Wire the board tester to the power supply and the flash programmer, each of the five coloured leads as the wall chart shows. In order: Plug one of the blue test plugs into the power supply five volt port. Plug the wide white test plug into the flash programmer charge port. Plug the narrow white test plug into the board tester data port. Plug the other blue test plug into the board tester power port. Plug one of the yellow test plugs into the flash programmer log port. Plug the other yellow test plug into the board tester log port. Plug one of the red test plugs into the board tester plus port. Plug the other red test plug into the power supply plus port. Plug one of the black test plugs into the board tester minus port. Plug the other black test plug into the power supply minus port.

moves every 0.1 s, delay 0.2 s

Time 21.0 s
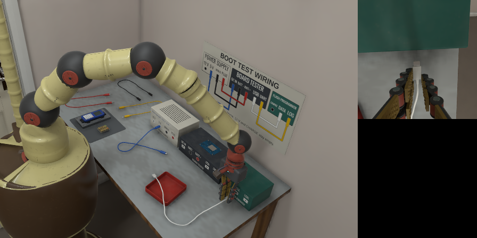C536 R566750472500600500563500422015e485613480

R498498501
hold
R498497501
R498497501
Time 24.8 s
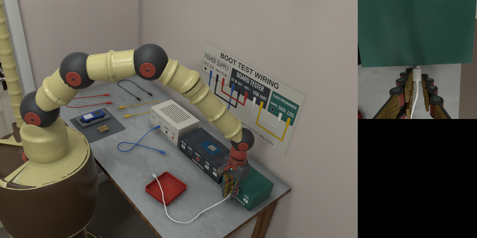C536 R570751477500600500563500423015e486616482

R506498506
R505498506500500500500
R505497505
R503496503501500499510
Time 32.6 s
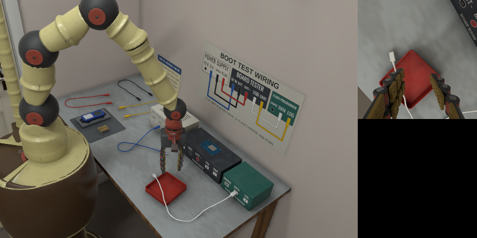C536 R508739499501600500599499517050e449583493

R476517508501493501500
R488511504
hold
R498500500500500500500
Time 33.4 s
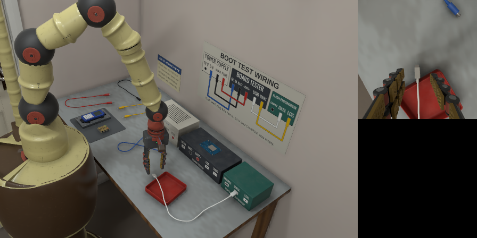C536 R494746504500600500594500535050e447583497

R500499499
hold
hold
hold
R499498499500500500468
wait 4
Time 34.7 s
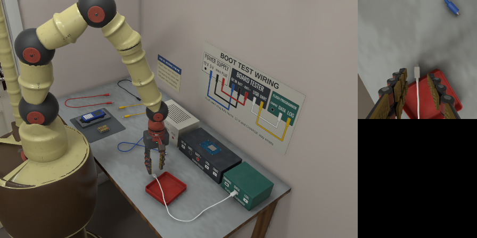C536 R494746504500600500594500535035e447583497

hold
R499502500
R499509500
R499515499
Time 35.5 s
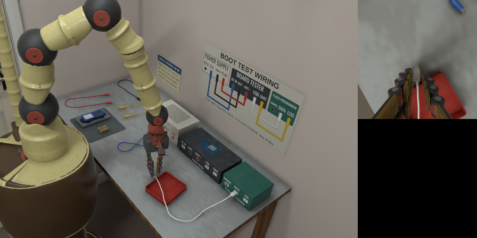C536 R494752504500600500594500535018e451587497

R498504500
hold
hold
R499498500500501500482
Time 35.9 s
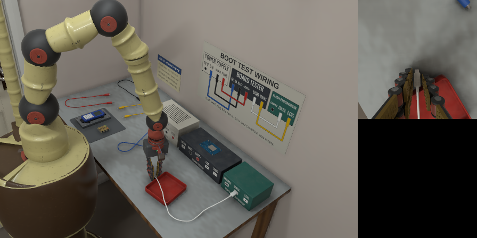C536 R494757504500600500594500535018e455590498

hold
R500498500500500500500
hold
hold
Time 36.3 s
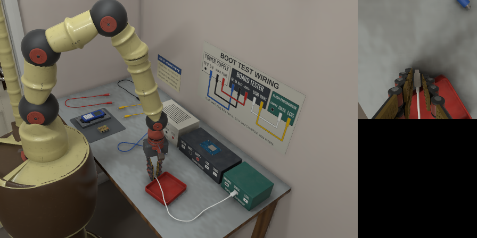C536 R494757504500600500594500534018e455590498

R499499499
hold
hold
hold
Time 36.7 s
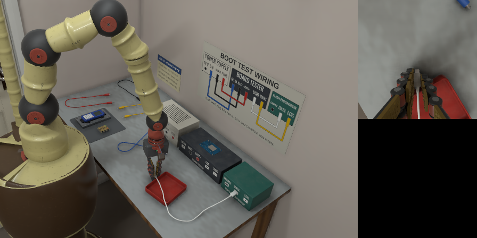C536 R494757504500600500594500534012e455590498

hold
R498498503
R495499509
R492500518
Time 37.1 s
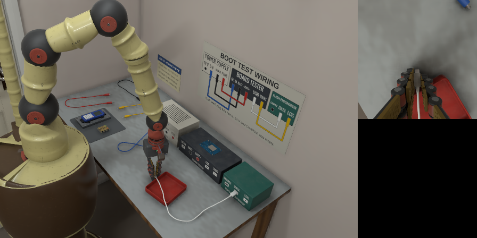C536 R494757504500600500594500534011e455590498

R489502526
R489504528
R490505523
R493504514501500500513
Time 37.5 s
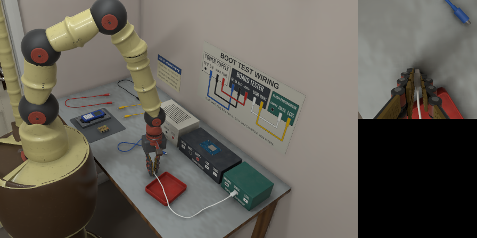C536 R492758512500600499594500534011e454591502

hold
hold
hold
hold
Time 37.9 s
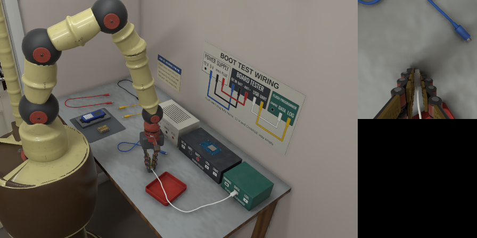C536 R490759517500600499594500534012e454592507

hold
hold
hold
hold
hold
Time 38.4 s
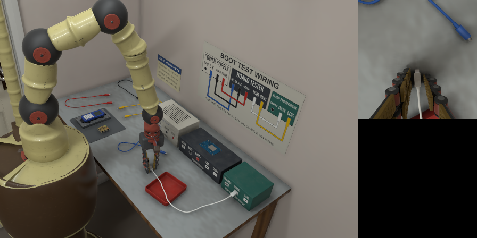C536 R490759517500600500594500534025e454592506

R500498499498500499500
R500497498495500498500
R500496497491499497500
R500495497488499495500
R502495496486499494500
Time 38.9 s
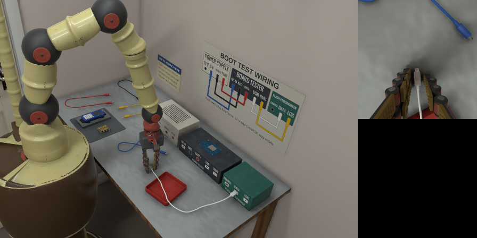C536 R490759516501600495594501534025e453592507

R502495496486499493500
R502496496489499495500
R502497497492499496500
hold
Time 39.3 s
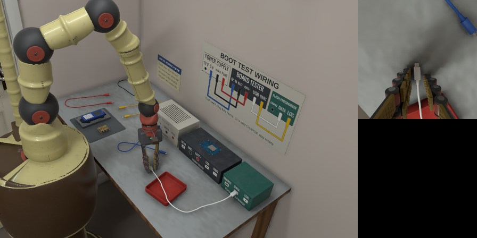C536 R490758515509597477593500536025e447594512

R500499498
hold
R499499499500500500476
hold
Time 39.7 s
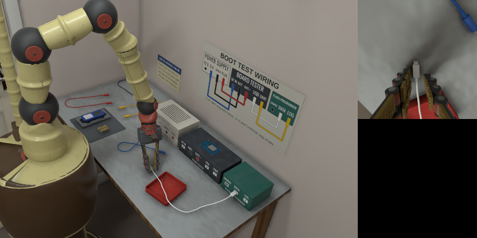C536 R491758514511595472593500537025e445595514

hold
hold
hold
hold
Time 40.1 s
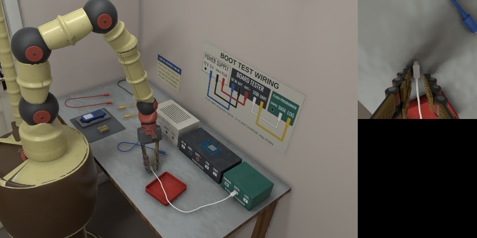C536 R491758514511595472593500537024e445595514

hold
hold
hold
hold
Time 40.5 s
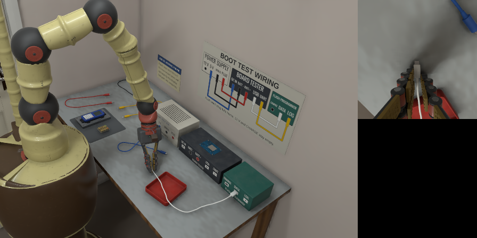C536 R491758514511595472593500537012e445595514

hold
hold
R500491498
R501482498500501500500
R508469495501506500500
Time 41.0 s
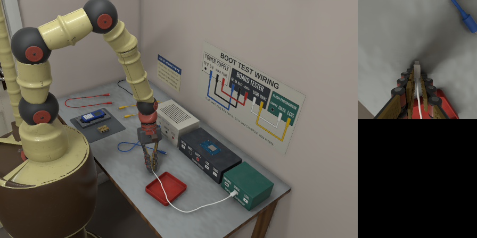C536 R491758514511595472593500537011e445595514

R515462492503513501500
R527459489506524502500
R534463487508534502500
R542471488509540501500
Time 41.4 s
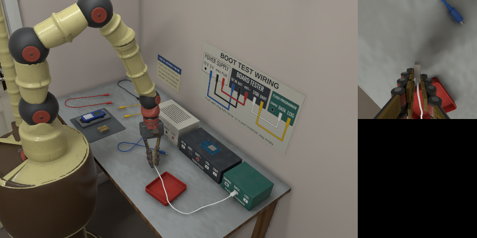C536 R494747513509596473596499529011e442589510

R547481490510541500500
R550492491510540498500
R551501492509540496500
R549511495508539495500
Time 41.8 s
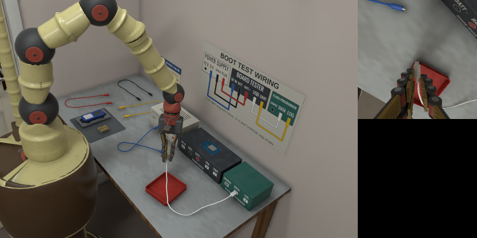C536 R510736509497599484598500479011e448585503

R545520497508536494500
R538528500505525495500
R531530502502513496500
R522525504500505497500
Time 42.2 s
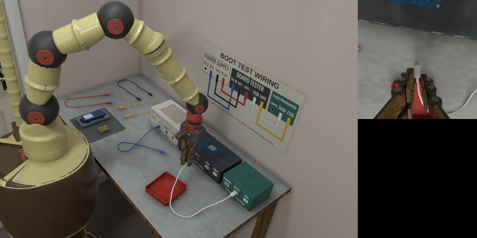C536 R532742506497600499569501428011e464596497

R514516505
R506507504
hold
hold
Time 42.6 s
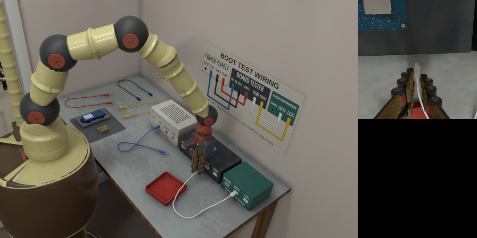C536 R540751507499600500564500423011e470602498

R498498500
hold
hold
hold
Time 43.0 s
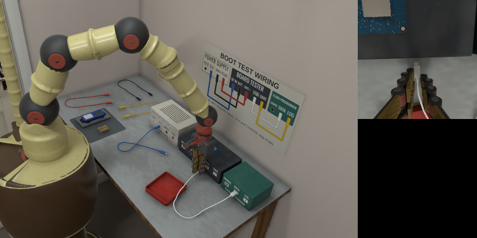C536 R541751508500600500564500423011e471603499

R498498501
hold
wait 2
R502498502
R505498505
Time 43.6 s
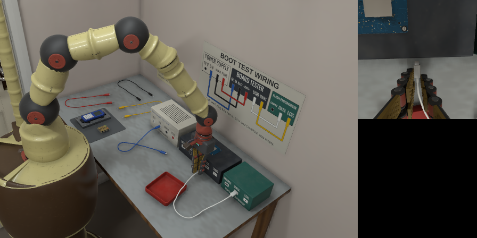C536 R540751508500600500564500423011e471603499

R507498506
R506499506
R506497506
R506496506
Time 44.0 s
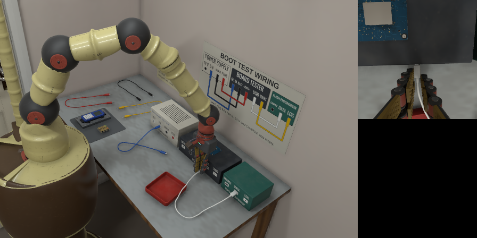C536 R543751510500600499564500423011e472604500

R509495508500500500500
R511494510500500500500
R511495510502500497500
R510497509505500493500
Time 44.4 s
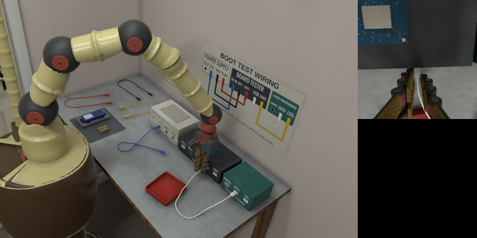C536 R543751510496600498564501423011e474605501

R507497506504500494500
R504496504502500497500
R503495502
R502496502
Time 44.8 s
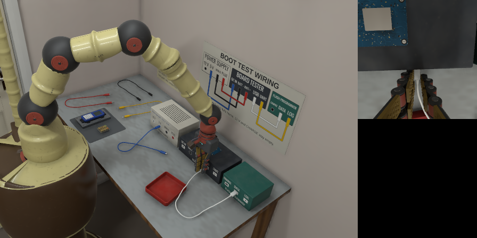C536 R544752510499600499564500423011e474606501

R501496502
hold
hold
R499495500501499499500
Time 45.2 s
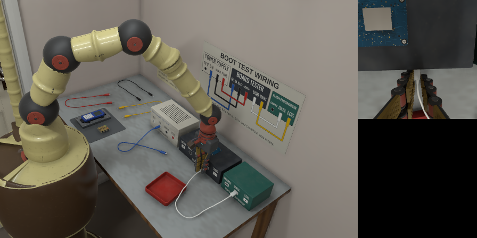C536 R544752510499600499564500423011e473605500

R497495498501498499500
hold
hold
hold
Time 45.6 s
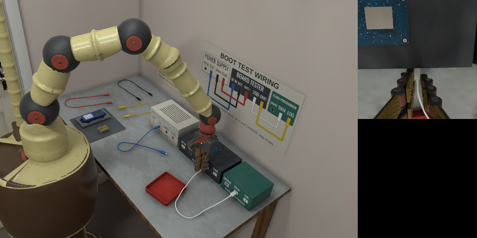C536 R543751510499600500565500424011e472604500

hold
hold
R501498502
R503498504
R505497505
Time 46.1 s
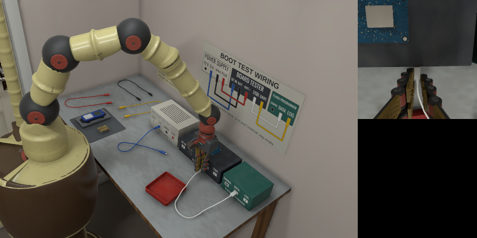C536 R543751510500600500565500424011e472604500

R506497506
R508496507499499500500
R510495509
R510496509502500497500
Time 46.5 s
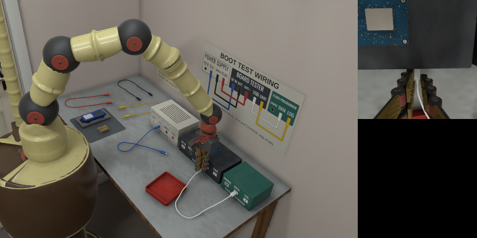C536 R544751510498600499565501424011e473605500

R507497506504500495500
R503497502503500495500
R501497500501500498500
R499497499
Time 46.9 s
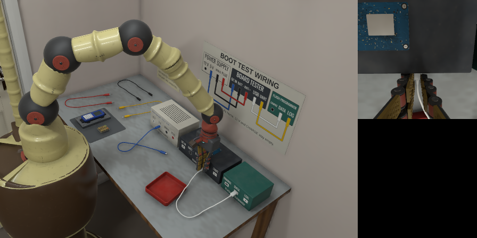C536 R545751512499600500566501425011e474605501

R498497499
R498497499500500499500
R498497499
hold
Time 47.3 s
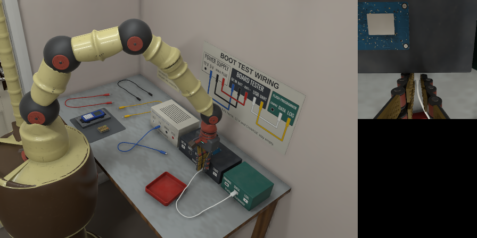C536 R545751512500600501566500425011e473605500

hold
R498497499500500500514
hold
hold
hold
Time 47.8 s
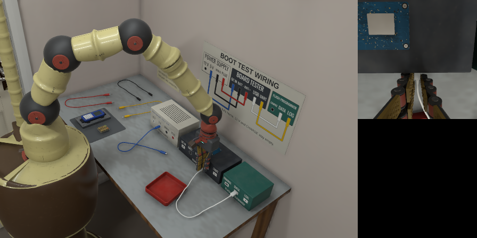C536 R545751511500600500566500425011e473604500

hold
hold
hold
hold
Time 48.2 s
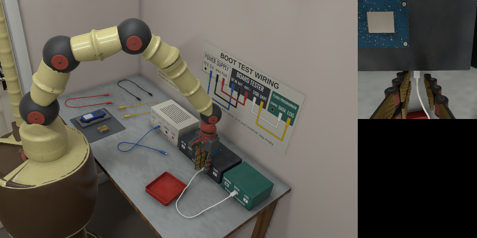C536 R544750511500600500566500425025e473604500

R498494499
R496486499
R487477499500501500500
R472471501500503500500
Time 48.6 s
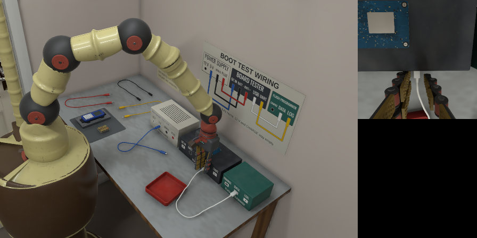C536 R544750511500600500566500425025e472604500

R458473509500512500525
R451480523500525500500
R449489535500537501500
R451495542500542501500
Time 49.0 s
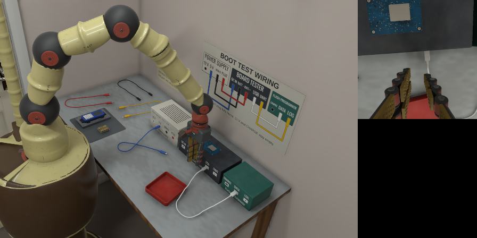C536 R533740513501600500557500418025e463595500

R453499544501544501500
R454502544501544501500
R455506541501541501500
R459512537501535501500
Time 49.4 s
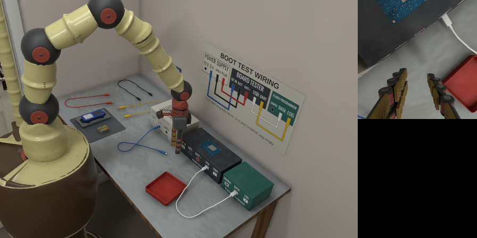C536 R514738530501600500503499400043e451588507

R467517528501525501500
R479518517501513501500
R489513508502505500500
hold
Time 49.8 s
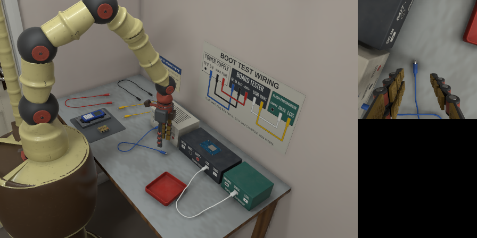C536 R499744544500600499460499408050e446589516

R498500500501500500500
R500498499
hold
hold
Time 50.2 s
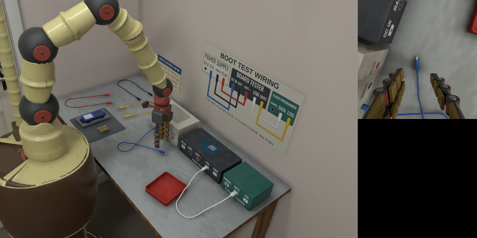C536 R498746545500600500459500409050e446589517

hold
R500499498
hold
R500499498
hold
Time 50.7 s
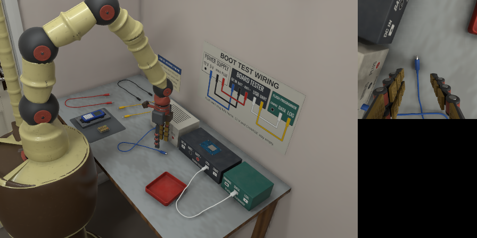C536 R498746545500600500459500409050e446590517

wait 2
R500506498500500500477
R501514498
R501524498
R501527499
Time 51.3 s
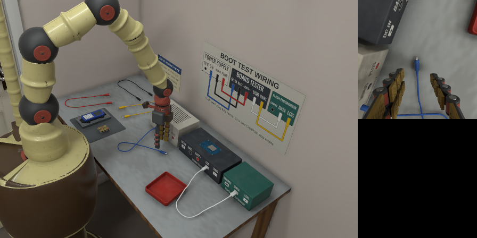C536 R498747545500600500459500409050e447590517

R499524499
R499515499
R499505499
R498501498
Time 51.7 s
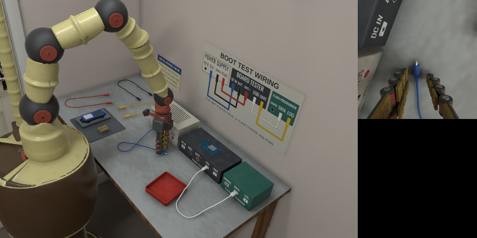C536 R499758545499600499459499409031e453597520

hold
R500499499500500500473
hold
hold
